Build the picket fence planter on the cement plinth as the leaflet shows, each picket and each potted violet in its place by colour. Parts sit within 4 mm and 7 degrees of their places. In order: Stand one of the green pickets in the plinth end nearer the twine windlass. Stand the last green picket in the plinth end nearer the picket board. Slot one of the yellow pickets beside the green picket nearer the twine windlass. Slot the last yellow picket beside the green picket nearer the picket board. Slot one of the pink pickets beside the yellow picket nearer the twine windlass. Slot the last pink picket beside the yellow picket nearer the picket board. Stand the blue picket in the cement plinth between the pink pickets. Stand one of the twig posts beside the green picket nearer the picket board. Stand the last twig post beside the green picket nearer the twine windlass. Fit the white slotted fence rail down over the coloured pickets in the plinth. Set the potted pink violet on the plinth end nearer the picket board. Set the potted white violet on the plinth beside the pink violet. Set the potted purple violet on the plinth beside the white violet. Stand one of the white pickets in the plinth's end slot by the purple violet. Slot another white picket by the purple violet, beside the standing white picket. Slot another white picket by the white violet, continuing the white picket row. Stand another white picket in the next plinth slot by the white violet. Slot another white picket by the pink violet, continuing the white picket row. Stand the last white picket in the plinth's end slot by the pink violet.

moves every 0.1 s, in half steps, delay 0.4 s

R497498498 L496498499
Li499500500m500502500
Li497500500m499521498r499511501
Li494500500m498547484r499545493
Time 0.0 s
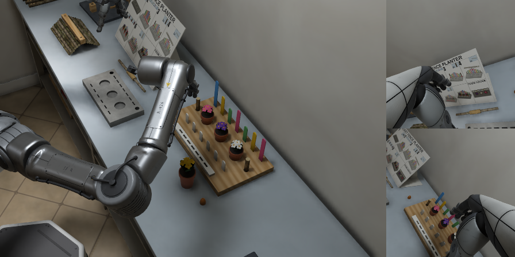C547 R490754512500600500558500581104t509490633i525612635m507613635r489613631e463726408 L429751612500600500442500419104t509510633i525388635m506387635r489387631e330714613

Li493500500m500557458r500562468
Lm502539455r501551444
Lm502515470r502522452
Lm501503488
Lm500501494r500499492
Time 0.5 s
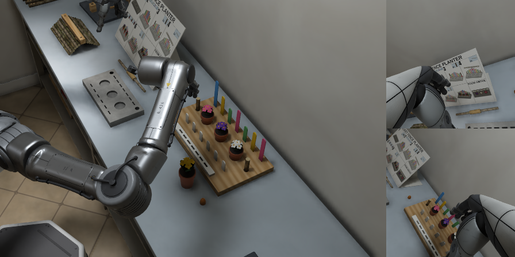C547 R490754512499600500558500581104t509490633i525612635m507613635r489613631e463726408 L429751612500600500442500419093t509510633i521388635m505414631r488407632e330714613

Lt500498501i499501500m500500495
Lt501494501i500504501
L497496500t502491500i500506500
Lt502490500i500507499
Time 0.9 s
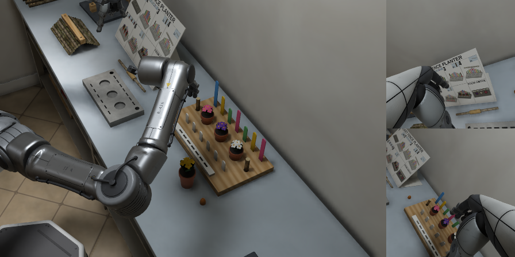C547 R490754512499600500558500581104t509490633i525612635m507613635r489613631e463726408 L429751612500600500442500419073t509510633i517389635m507453585r489457574e330714613

L497496498i500507499
Lt501495499i500507499
Lt501493500i500509500
Lt502491500i500510500
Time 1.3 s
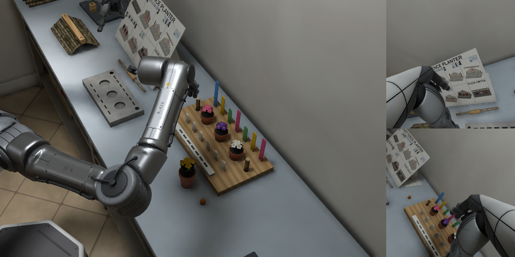C547 R490754512499600500558500581104t509490633i525612635m507613635r489613631e463726408 L429751612500600500442500419064t510504635i516395636m507453580r489456571e330714613

Lt502490500i500510500
Lt502490500i500510500
L493496500t502489500i500511500
Lt502491500i500511500
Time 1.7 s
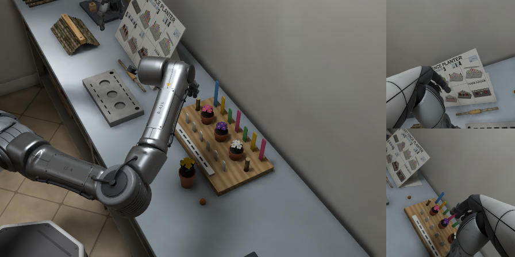C547 R490754512500600500558500581104t509490633i525612635m507613635r489613631e463726408 L429751612500600500442500419049t511495634i516406635m507453580r489456571e330713613

Lt501493500i500511500
Lt501493500i500504500
Lt501492501i500505500
R496496499 Lt500502500i500502500
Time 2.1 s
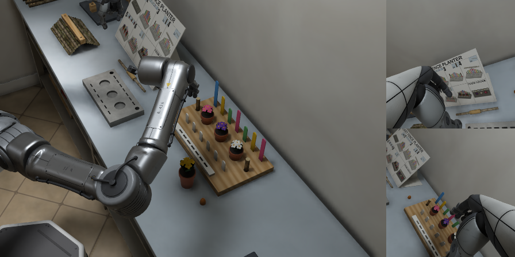C547 R490754512499600500558500581104t509490633i525612635m507613635r489613631e463726408 L429751612500600500442500419029t513482634i516420635m507453580r489456571e330713613

R496490499e499486502 L496492499t501490497i502515496m500500498r500500499e504496498
R496480499e499478502 L496480499t500498500i499501500m499500500r501500500e504486498
R495468496e499466502 L496468499t500498501i499497501m500500501r500500501e506474499
R495458496e499456502 L496460499t500500502i499494502e506464499
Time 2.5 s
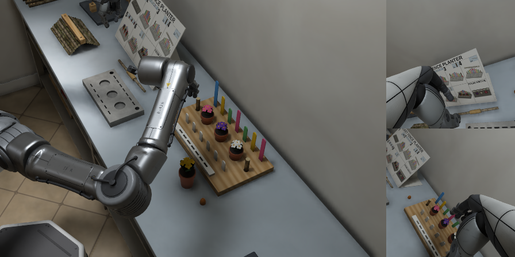C547 R490754512500600500558500581104t509490633i525612635m507613635r489613631e463726408 L429751612500600500442500419015t515472634i517429635m507453580r489456571e330713613

R496452499e499448502 L497452498t501488497i502511497m500500499r500500499e504458498
R496448499e498446503 L496448499t500498500i500499500m499500500r500501500e505458496
R497456498e499452502 L497456500m500500501e504462498
R497460498e500456500 L497460500m500500501r500500501e506464499
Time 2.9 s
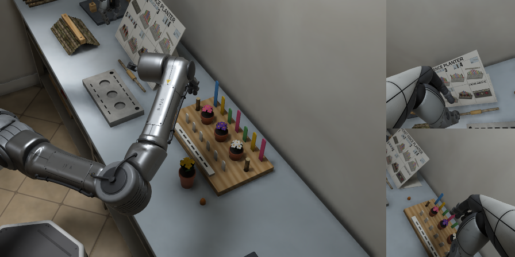C547 R490750512500600500558500581104t509490633i525612635m507613635r489613631e463723409 L429747612500600500442500419009t515469634i517434635m506453580r489456571e330710613

R496456499e499450502 L498456499e506460499
R496454499e499448502 L497454498t500501500e504458498
R494454498e499450502 L496454499e504460498
R495458496e499454502 L496458499e503462500
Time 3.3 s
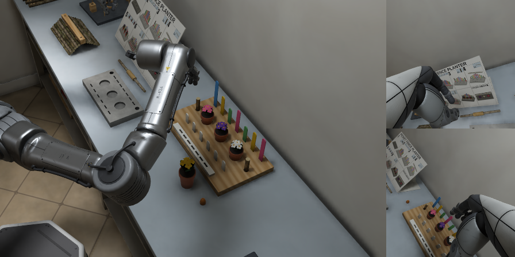C547 R490740512500600500558500581104t509490633i525612635m507613635r489613631e463713409 L429737612500600500442500419005t516465634i517434635m506453581r489457571e330701613

R497458498e499454502 L496458499e503462500
R497458498e499452502 L496458499e504462498
R496460499e499454502 L496460499e506464499
R494460498e499454502 L496460499e506464499
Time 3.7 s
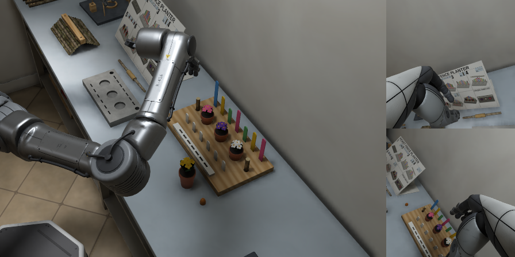C547 R490731512499600500558500581104t509490633i525612635m507613635r489613631e463704409 L429728612500600500442500419008t516467634i517432635m507453581r489457572e330691613

R494456498e499452502 L496458499e506462499
R497456498e499450502 L496456499e506462499
R497458498e499450502 L496456499e506460499
R496458499e499450502 L496458499e506460499
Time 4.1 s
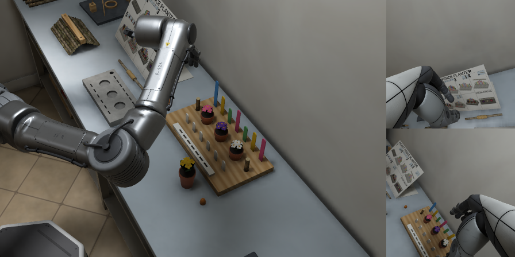C547 R490722512499600500558500581104t509490633i525612635m507613635r489613631e463695409 L429719612500600500442500419009t516467634i517432635m507453581r489457572e330682613

R496460499e499454502 L496460499e506462499
R495468496e500460500 L496470499e504468501
R495480496 L497482500e504480501
hold
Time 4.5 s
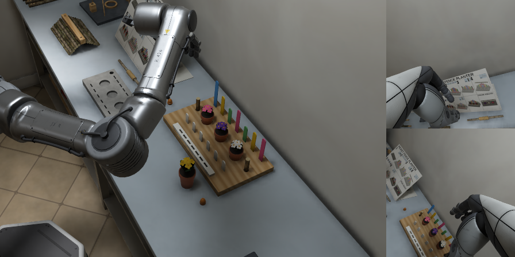C547 R490713512499600500558500581104t509490633i525612635m507613635r489613631e463686409 L429710612500600500442500419009t516467634i517432635m507453581r489457572e330674613

L497498498
hold
L496496499
hold
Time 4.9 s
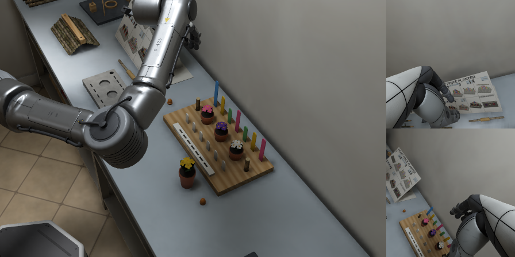C547 R490707512500600500558500581104t509490633i525612635m507613635r489613631e463679408 L429704612500600500442500419009t516467634i517432635m507453581r489457572e329666614

B500499500
B499495498
B499489495
B498481493
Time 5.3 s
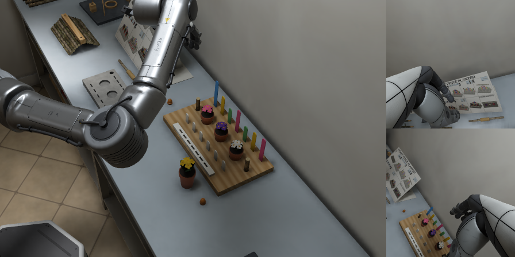C547 R490707512499600500558500581104t509490633i525612635m507613635r489613631e463679408 L429704612500600500442500419009t516467634i517432635m507453581r489457572e330666614

B497474490
B495467488
B495461485
B494455483
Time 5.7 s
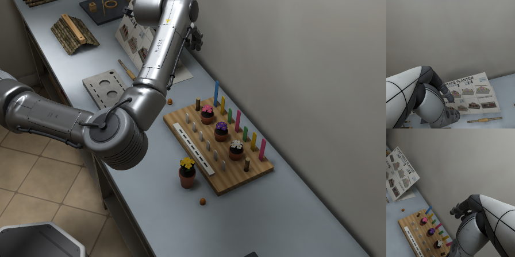C547 R492707509500600500559500581104t509490633i525612635m507613635r489613631e464680406 L432704610500600500441500419009t516467634i517432635m507453581r489457572e332666612

B493451481
B493447480
B493444479
B492441478
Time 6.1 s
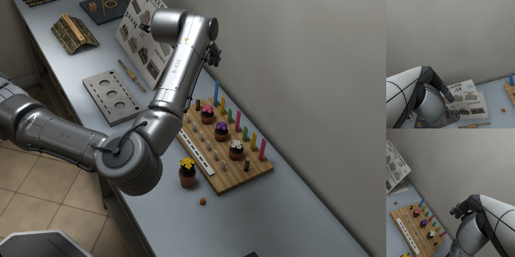C547 R505707491500600500562500578104t509490633i525612635m507613635r489613631e472680391 L449704594500600500438500422009t516467634i517432635m507453581r489457572e347666602

B491440477
B491440476
B492440476
B492441478
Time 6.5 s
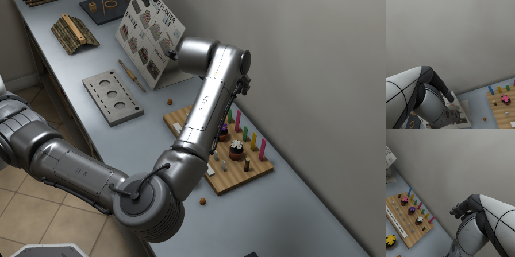C547 R522707463499600500567500574104t509490633i525612635m507613635r489613631e483680367 L472704570500600500433500426009t516467634i517432635m507453581r489457572e371666585

B492444479
B493447480
B494451481
B494456483
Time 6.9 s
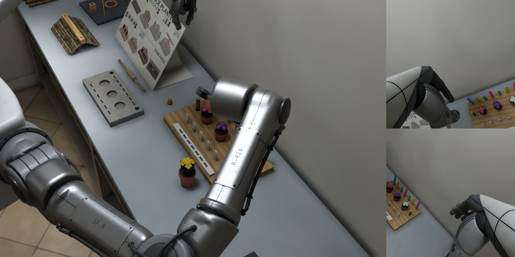C547 R539707430499600500572500569104t509490633i525612635m507613635r489613631e493680338 L497704540500600500428500431009t516467634i517432635m507453581r489457572e397666563

B495462485
B496468488
B496474490
B497481492
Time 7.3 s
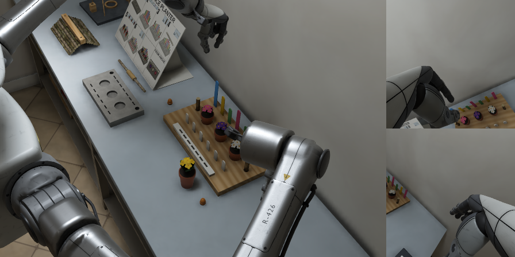C547 R553707402499600500576500565104t509490633i525612635m507613635r489613631e501679311 L517704514500600500424500435009t516467634i517432635m507453581r489457572e418666542

B499488495
hold
hold
hold
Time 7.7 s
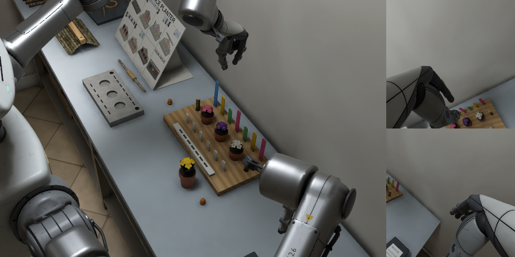C547 R559707385499600500578500562104t509490633i525612635m507613635r489613631e505679295 L528704498500600500422500438009t516467634i517432635m507453581r489457572e431666528

hold
hold
hold
hold
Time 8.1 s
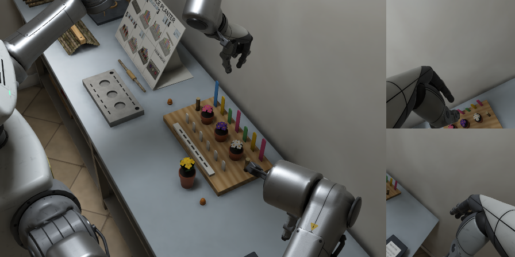C547 R560707383499600500579500562104t509490633i525612635m507613635r489613631e506679291 L529704496500600500421500438009t516467634i517432635m507453581r489457572e434666525

hold
hold
R493496502
R496498499 L496498499
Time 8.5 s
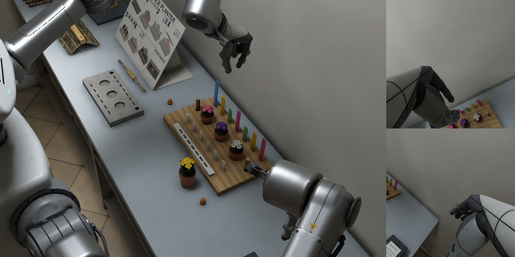C547 R560707382499600500579500562104t509490633i525612635m507613635r489613631e506680291 L529704496500600500421500438009t516467634i517432635m507453581r489457572e434666525

L500502493496500499500
L507510480486498495500
L515522464474498491500
L522530447460496487500e513540502
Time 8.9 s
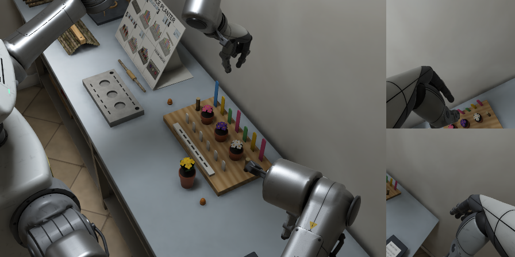C547 R560707383500600500579500562104t509490633i525612635m507613635r489613631e506679291 L529704496500600500421500438009t516467634i517432635m507453581r489457572e434666525

L530534433444492485500e511554506
L535532419428486483500e512572507
L538524409412480484500e514584505
L542508407396472485500e512596504
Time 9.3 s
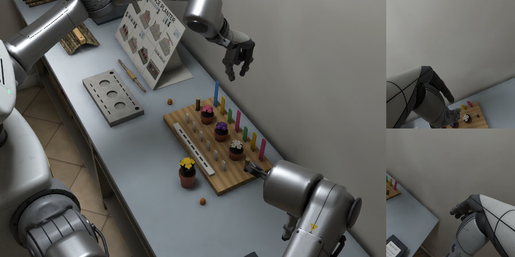C547 R560707382499600500579500562104t509490633i525612635m507613635r489613631e506679291 L533707490504599486422495438009t516467634i517432635m507453581r489457572e436670526

L547488417381464489500e510614500
L549470444366456495500e502628497
L552460481355448504500e497634490
L552452527342444512500e489636484
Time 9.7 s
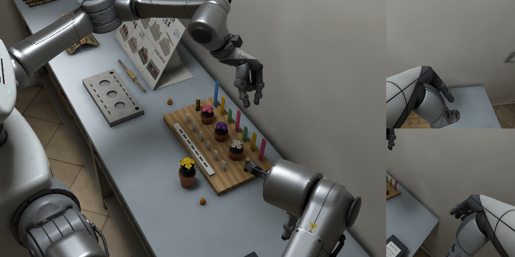C547 R560707383500600500579500562104t509490633i525612635m507613635r489613631e506679291 L542713469518576437428467439009t516467634i517432635m507453581r489457572e438683527

L549460574331442519500e481636478
L544484615325444527500e477632470
L536516639320448530500e478622463
L524554645322452534500
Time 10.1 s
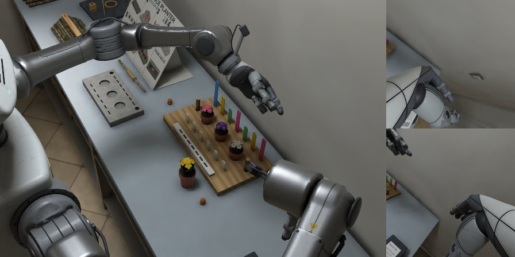C547 R560707383500600500579500562104t509490633i525612635m507613635r489613631e506680291 L555702459548493412445420476009t516467634i517432635m507453581r489457572e439707526

L512592634327456538500
L498622616334458538500
L482642604344458538500e476562475
L461654598353454540500
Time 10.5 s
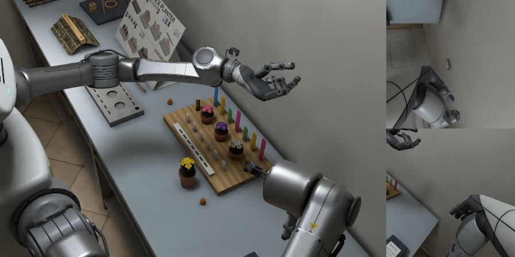C547 R560707383500600500579500562104t509490633i525612635m507613635r489613631e506680291 L566699487580440494456435562009t516467634i517432635m507453581r489457572e434732522

L437654598360450540500e462534504
L411640599372444537500e453520520
L394620598388440533500e447510531
L385594591403440530500e446500539
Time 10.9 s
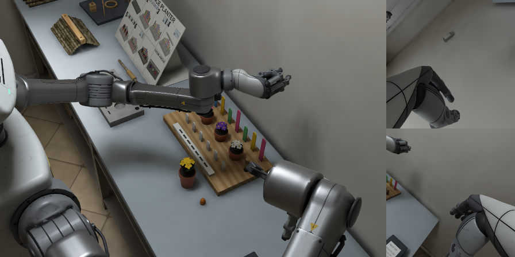C547 R560707383499600500579500562104t509490633i525612635m507613635r489613631e506679291 L566729515580504560440514579009t516467634i517432635m507453581r489457572e428748517

L381570579418442526500e446492542
L387550565432446524500e448486539
L396534552446452522500e455482534
L408522539457460521500e463482530
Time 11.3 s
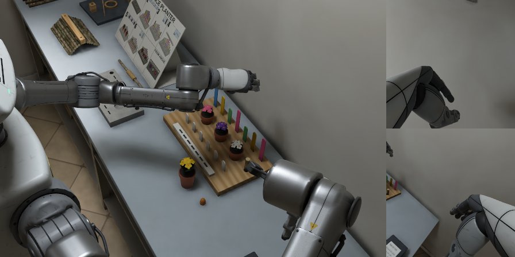C547 R560707383499600500579500562104t509490633i525612635m507613635r489613631e506679291 L546761535545575548411542518009t516467634i517432635m507453581r489457572e417753521

L424514528468466516500e470484523
L443508520476474512500e480486517
L463502512486484509500
L482498507494494505500
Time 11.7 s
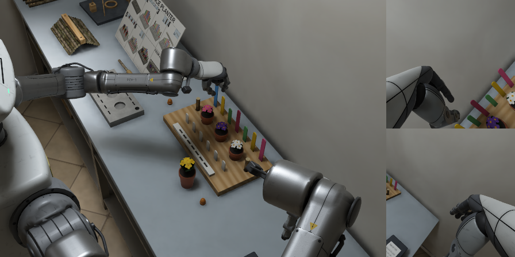C547 R560707383499600500579500562104t509490633i525612635m507613635r489613631e506680291 L522772547519597519409524467009t516467634i517432635m507453581r489457572e404752529

hold
L496498502
hold
hold
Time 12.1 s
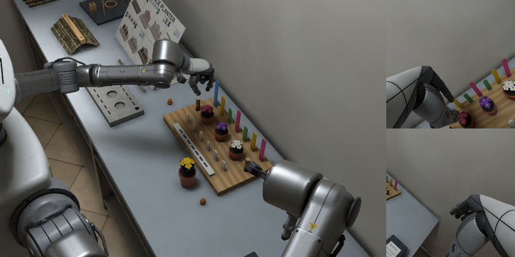C547 R560707383499600500579500562104t509490633i525612635m507613635r489613631e506680291 L511775550509599505414511450009t516467634i517432635m507453581r489457572e399750533

L505492504
L519482512
L541484525
L562498537
L573518542
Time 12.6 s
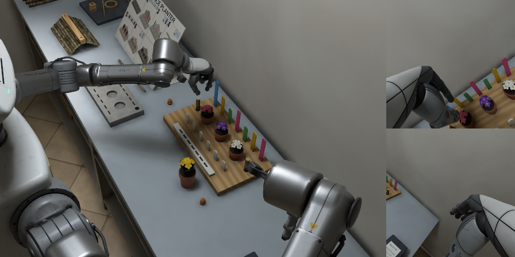C547 R560707383499600500579500562104t509490633i525612635m507613635r489613631e506680291 L511775550509599505414510450009t516467634i517432635m507453581r489457572e398750533

L572538544
L561558538
L546576529
L530586520
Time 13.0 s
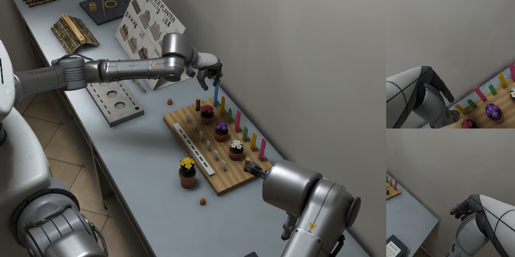C547 R560707383500600500579500562104t509490633i525612635m507613635r489613631e506680291 L520773555508600505414510450009t516467634i517432635m507453581r489457572e408745532

L516586512
L505574506
L499556502
L496534499
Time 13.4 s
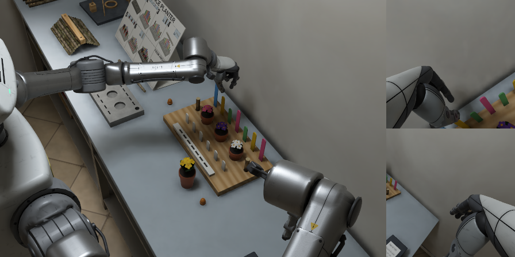C547 R560707383500600500579500562104t509490633i525612635m507613635r489613631e506680291 L534785563508600504414509450009t516467634i517432635m507453581r489457572e422742525

hold
hold
hold
hold
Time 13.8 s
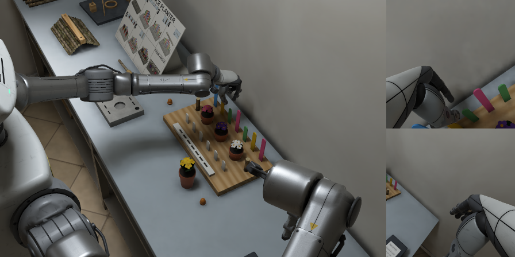C547 R560707383500600500579500562104t509490633i525612635m507613635r489613631e506680291 L538801565508600505414510450009t516467634i517432635m507453581r489457572e428745519

hold
L497498498
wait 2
L498500499
L501508496
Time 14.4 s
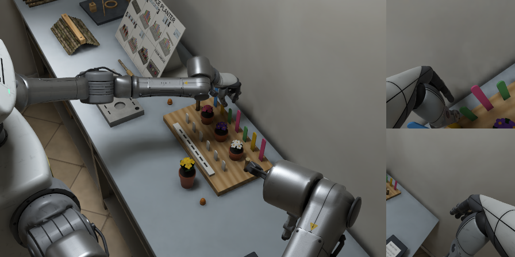C547 R560707383499600500579500562104t509490633i525612635m507613635r489613631e506680291 L537803565509599505414510450009t516467634i517432635m507453581r489457572e428746518

L506518492
L503528492
L500530497
L496526499
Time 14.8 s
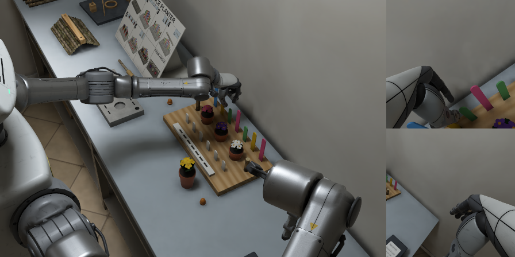C547 R560707383500600500579500562104t509490633i525612635m507613635r489613631e506680291 L538803565509599505414510450009t516467634i517432635m507453581r489457572e429746518

L494518501
L494510498
hold
hold
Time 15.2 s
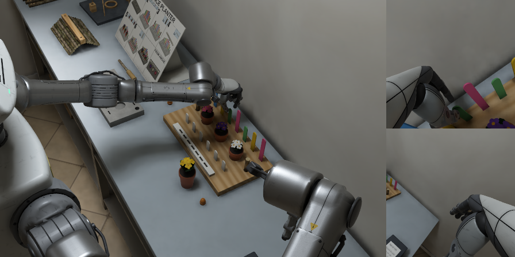C547 R560707383499600500579500562104t509490633i525612635m507613635r489613631e506680291 L539809564509599505414510450009t516467634i517432635m507453581r489457572e432746514

hold
Lt501496500i500503500
Lt501495500i500504500
Lt501495500i500505500
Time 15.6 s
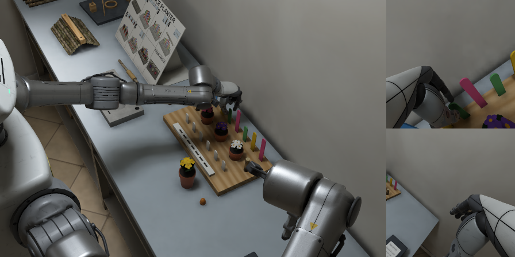C547 R560707383500600500579500562104t509490633i525612635m507613635r489613631e506680291 L539812564509599505414510450009t516467634i517432635m507453581r489457572e433747513

Lt501496500i501505500
Lt501496500i501505500
Lt501496500i501505500
Lt501496500i500505500
Lt501496500i500505500
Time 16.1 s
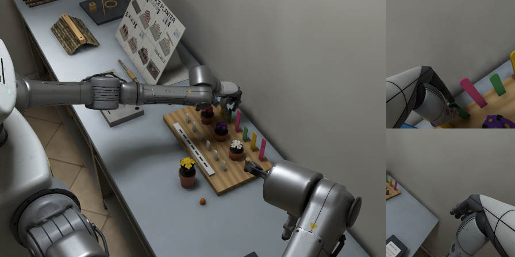C547 R560707383499600500579500562104t509490633i525612635m507613635r489613631e506680291 L539812564509599505414510450001t516462634i517436636m507453581r489457572e433747513

L496488499t500493498i501508497m500500499r500500499
L496474499t503476489i505525487m500500497r500500497
L496460499t505462478i508537476m500500496r500500497e491488518
L496448499t506459475i509540473r500500497
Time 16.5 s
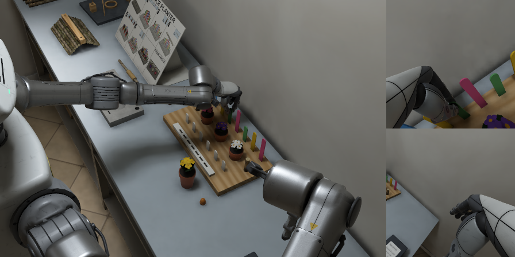C547 R560707383499600500579500562104t509490633i525612635m507613635r489613631e506680291 L539812564509599505414510450000t517458635i518441636m506453581r489457572e433747513

L496432499t505459475i509540473m500500497r500500497
L494412498t505460476m500500497r500500497
L485402504t505461476m500500497r500500497
L466402515t505461476m500500497r500499497
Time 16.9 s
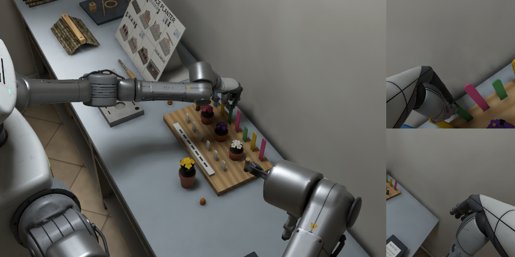C547 R560707383499600500579500562104t509490633i525612635m507613635r489613631e506680291 L539806564509599506414510450000t518456634i518443635m507453577r489457569e431746515

L443420530t505461477m500500497r500499497
L419450542t505461477i509541472m500500497r500499497e433490550
L406476549t505461477m500500497e421498546
L402490551t505461477m500499497r500499498e418502539
